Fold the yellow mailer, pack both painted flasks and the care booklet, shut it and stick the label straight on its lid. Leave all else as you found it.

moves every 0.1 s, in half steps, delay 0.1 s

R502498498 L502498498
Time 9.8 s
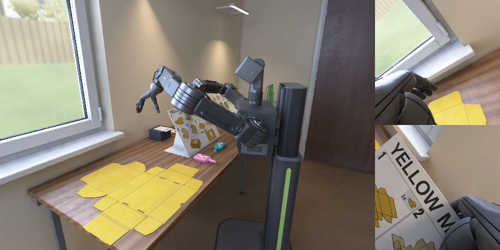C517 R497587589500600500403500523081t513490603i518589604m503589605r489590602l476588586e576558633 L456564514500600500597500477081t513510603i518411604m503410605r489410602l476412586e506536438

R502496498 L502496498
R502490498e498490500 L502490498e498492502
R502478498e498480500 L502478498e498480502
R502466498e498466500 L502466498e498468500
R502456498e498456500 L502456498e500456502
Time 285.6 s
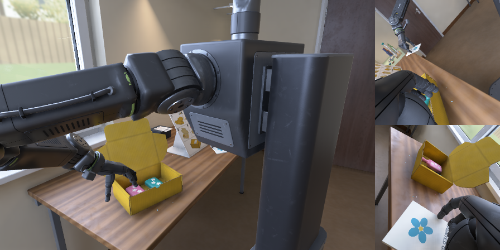C517 R541605496500600500403500475039t513507600i515579600m506538553r491536547l481535543e624534473 L451599392508599507427511432080t512507604i518415605m503414605r489414602l477418589e429524309

B496528493
Rt500526489i503460489 B497523494
B497518496
B498513497
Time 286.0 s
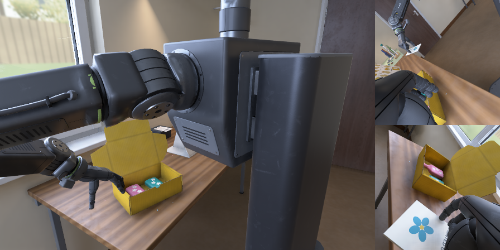C517 R536606488500600500403500477039t516507600i511579600m506538553r491536547l481535543e619534464 L444599385508599507426511434080t512507604i518415605m503414605r489414602l477418589e421524303

Rt498526490i506462490 B499507498
hold
Rt496526490i506462491
hold
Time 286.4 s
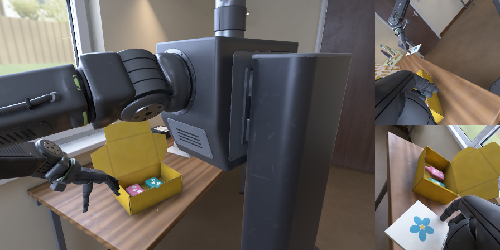C517 R535606485500600500403500477039t516507599i512579600m506538553r491536547l481535543e618534462 L443599383508599507425511434080t512507604i518415605m503414605r489414602l477418589e420524302

Rt497525491i504463491
hold
Rt499524492i503464492
Rt499523492i502465492
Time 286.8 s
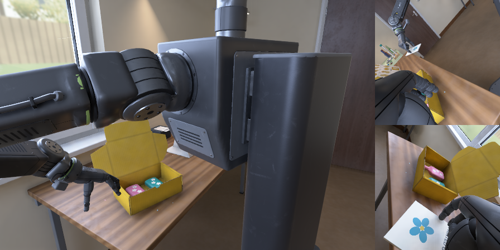C517 R536606486500600500403500477039t513507599i514579600m506538553r491536547l481535543e618534462 L443599383508599507425510434080t512507604i518415605m503414605r489414602l477418589e420524302

Rt500524491i502464491
Rt501525490i502461489
Rt501526490i502460489
Rt501526489i501461490
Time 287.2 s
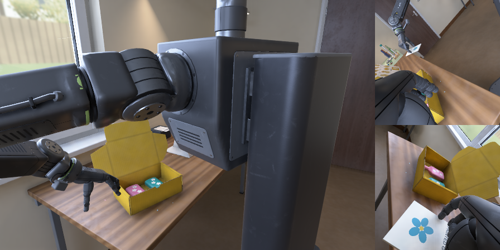C517 R536606486500600500403500477038t513508600i517580600m506538553r491536547l481535543e618534462 L443599383508599507425510434080t512507604i518415605m503414605r489414602l477418589e420524302

Ri500460489
hold
R487498492500496500500t502526490i499461490
R450498480500490500500
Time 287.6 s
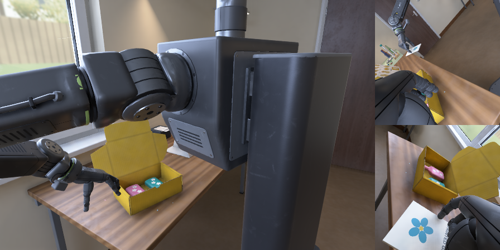C517 R536606486500600500403500477038t512508600i516580600m506538553r491536547l481535543e618534462 L443599383508599507425511434080t512507604i518415605m503414605r489414602l477418589e420524302

R409498467500482500500
R384498458500478500500
R374496455502474500500
R372496455502474502500
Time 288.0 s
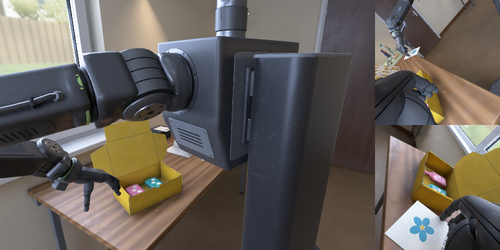C517 R521606481501600499405500468039t515507599i512579600m506538553r491536547l481535543e607551463 L443599383508599507425510434080t512507604i518415605m503414605r489414602l477418589e420524302

R374494455502474502500
R375496453500474502500
R379498452500476500500
R383502448500482500500
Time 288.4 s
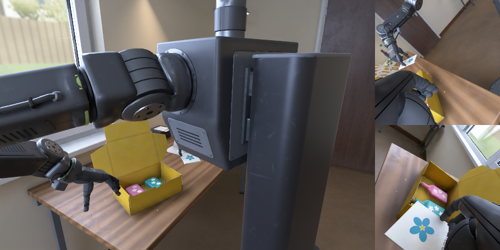C517 R500606474500600500411500454039t515507599i512579600m506538553r491536547l481535543e587563466 L443599383508599507425510434080t512507604i518415605m503414605r489414602l477418589e420524302

R390506443502486502500t498525491i505462491e394524508
R394508441502488502500e399516506
R396510440502488502500t497524492i504463492e399514500
R398512440500488502500
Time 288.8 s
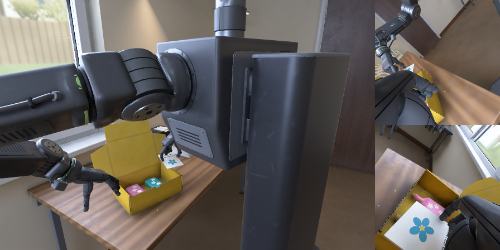C517 R483607466501600500415500447039t515507599i513579600m506538553r491536547l481535543e574566466 L443599383508599507425510434080t512507604i518415605m503414605r489414602l477418589e420524302

R404520445500490502500t498525491i504462491
R421540455500492502500t498526490i505460489
R444560465
R466578478
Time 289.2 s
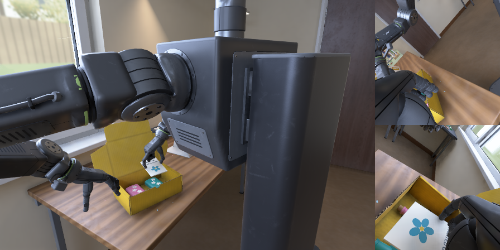C517 R465612456501600500419500441039t511507599i514579600m506538553r491536547l481535543e555570463 L443599383508599507425511434080t512507604i518415605m503414605r489414602l477418589e420524301

R481584488500498502500t502525491i503462491
R493584493
R500576498
R504560498t502525490i502460489
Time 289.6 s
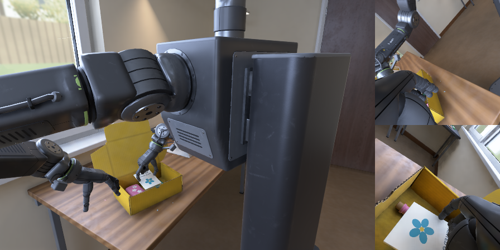C517 R461623454500600499420500440038t511508600i515580600m506538553r491536547l481535543e551572459 L443599383508599507425511434080t512507604i518415605m503414605r489414602l477418589e420524301

R504540500
R504520500t502526489i501459488
R504508500502500500500t502526490i499460489
Ri498461490
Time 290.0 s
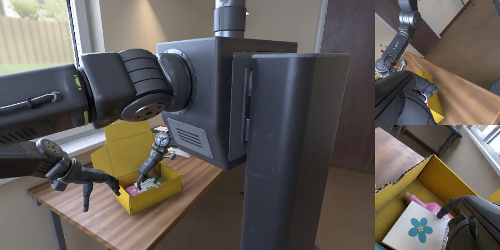C517 R461632454500600499420500440038t512508599i519580601m506538553r491536547l481535543e550574457 L443599383508599507425511434080t512507604i518415605m503414605r489414602l477418589e420524301

hold
Rt503525490
hold
Rt501524492i502465493
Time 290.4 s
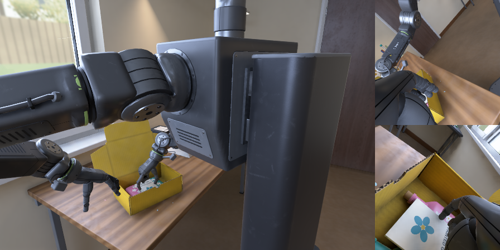C517 R461632454500600500420500440038t515508600i514580600m506538553r491536547l481535543e550574457 L443599383508599507425511434080t512507604i518415605m503414605r489414602l477418589e420524301

Rt499511498i501485499
Rt498500501i501501500
Rt499500502i501502502
Rt500499504i500503503
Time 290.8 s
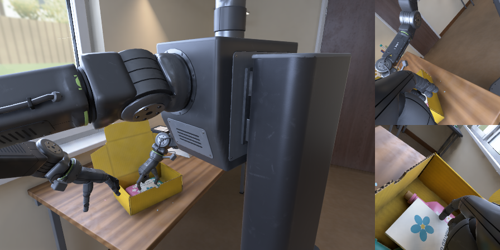C517 R461632454500600500420500440039t515508600i514580600m506538553r491536547l481535543e550574457 L443599383508599507425511434080t512507604i518415605m503414605r489414602l477418589e420524301

Rt499499504i500504504
Rt500496504i500505503
Rt497488502m500499504r500500501l500500501
Rt498485500i499500500m500498506r500498505l501498504
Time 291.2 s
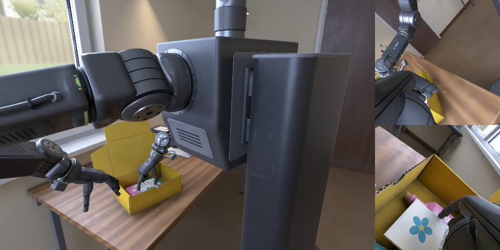C517 R461631453500600500420500440043t515507605i514587605m506538553r491536547l481535543e549574457 L443599383508599507425511434080t512507604i518415605m503414605r489414602l477418589e420524302

Rt500485498m500499506r500499504l500499503
Rt500488497m499500505r501498504l501499505
Rt500492498m499500504r501498503
Rr500499503l501499503
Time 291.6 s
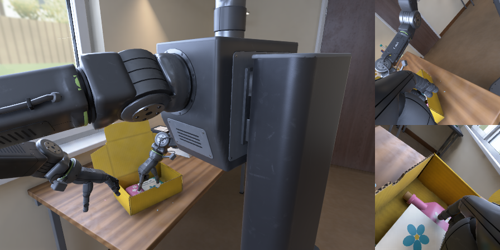C517 R461632454501600500420501440053t513494604i513583606m506536560r491534551l482533547e549574457 L443599383508599507425511434080t512507604i518415605m503414605r489414602l477418589e420524302

Rt500498499l500500501
Rt500501500l500500501
Rt500503501i499504499r500501501
R504500500t500504501
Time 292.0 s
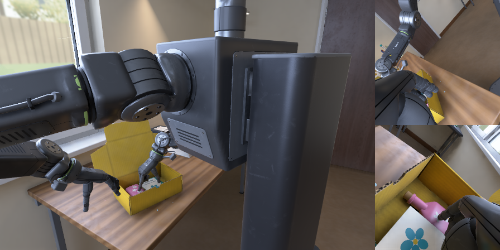C517 R461632454500600500420501440058t513489603i513583606m505536562r491533554l482533550e550574457 L443599383508599507425511434080t512507604i518415605m503414605r489414602l477418589e420524302

R504482500t500505501i499504498r500500501
R504458500t500506501i500501499r500500501 L502498502
R512426499504500504500t500505501 L497488530504502504500
R524400499509498509500t500500501 L489478563507504511500
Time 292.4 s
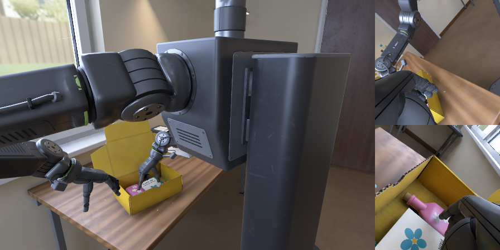C517 R462628454500600500420500440053t513495604i512584605m505536562r492534555l482533550e551573458 L443599383508599507425511434080t512507604i518415605m503414605r489414602l477418589e420524302

R541388507515496512500 L483468593510506515500
R550386518515494514500t500498500i500503499 L480464606512506516500
R562392539515492514500 L479462610512506516500
R568398558513490514500 L479460612514506518500
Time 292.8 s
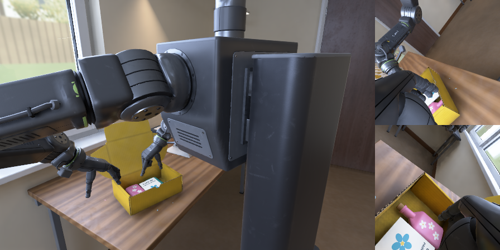C517 R466612455494600507421500439053t513494604i512583606m505536562r492534556l482533550e559570463 L440595396502599511423509437080t512507604i518415605m503414605r489414602l477418589e416528309

R574404573513490514500 L479460610514506518500
R577406579511488513500 L479462610514504518500e480516588
R579408580511488513500 L479462610514504518500e481508590
R577410579511488513500 L479462608514504518500
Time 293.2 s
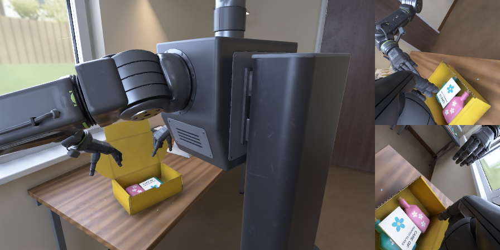C517 R479594467485598515425498434054t513493604i512583606m505536562r492534556l482533550e576560471 L435588417492598519420505440080t512507604i518415605m503414605r489414602l477418589e412532327

R560432559509490511500 L485472581511504513500
R534460534 L493484545
hold
hold
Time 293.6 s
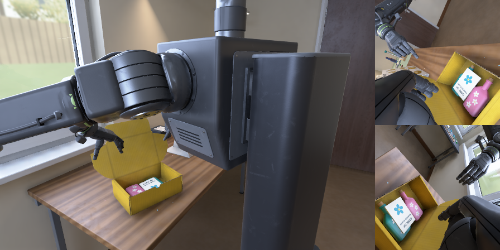C517 R488584477478596518429497430054t513493604i512583606m505536562r492534556l482533550e583555473 L433584430486596524418503442080t512507604i517415605m503414605r489414602l477418589e411533335

hold
hold
hold
Rt500499500i501504499m500501507r500499502
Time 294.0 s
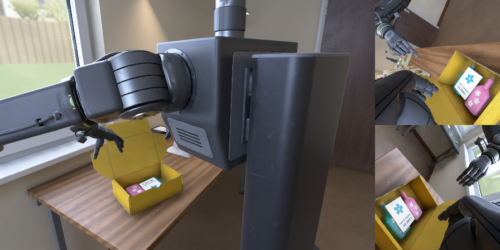C517 R488583477478596518429497430054t513493604i512583606m505536562r492534556l482533550e583555473 L432584430486596525418503442080t512507604i517415605m503414605r489414602l477418589e411533335

Rt500498500i503505499m499505523r500499515l501498509
Rt500497499i504505498m498532539r498516539l500504528
Rt500497499i504504499m497551534r497542544l496529539
Rm499541518r497552529l493553527
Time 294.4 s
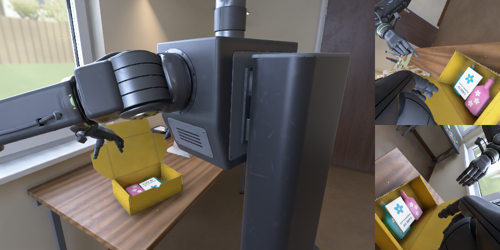C517 R488583477478596518429497430066t513491604i516586605m502552596r491538585l483532570e583555473 L432584430486596525418503442080t512507604i517415605m503414605r489414602l477418589e411533335

Rm502523503r500540508l494546509
Rm501510500r501520499l498525496
Rm501506500r501509498l500510495
Rl500506497
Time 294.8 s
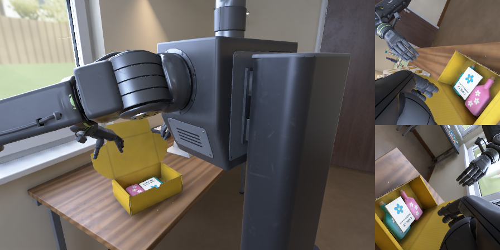C517 R488583477478596518429497430081t513489603i518589604m503586605r489586603l476581589e583555473 L432584430486596525418503442080t512507604i517415605m503414605r489414602l477418589e411533335

R489498507498496502500t500504502i500498501r500498500l500503498 L495498511502506500500
R465496524496484504500t500509503i500497501m500499500r500497500e454494515 L481496538502518496500
R441496543493472507500t500503501i500499501r500498500e424482527 L466496565505530493500
R425494554491464509500t500504501i500498501m500498500r500499500e404470533 L458494582507536489500
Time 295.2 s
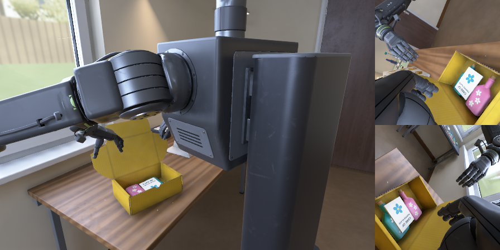C517 R486583478477596517431496428081t513493604i518588605m503589605r490587602l477585587e581555474 L431583432487596526417504445080t512507604i517415605m503414605r489414602l477418589e411533337

R425496558491464509500t500511502i500493502m500496500e398464530 L456496585509536489500
R431498554491466509500t500519502i500490502m500494500e396458526 L459498578509534489500
R440504549493468509500t500497500i500502500m500501500e399458518 L464506568509530491500
R448512546495472509500t500489498i500505499m500501500e400462509 L465512558507528493500
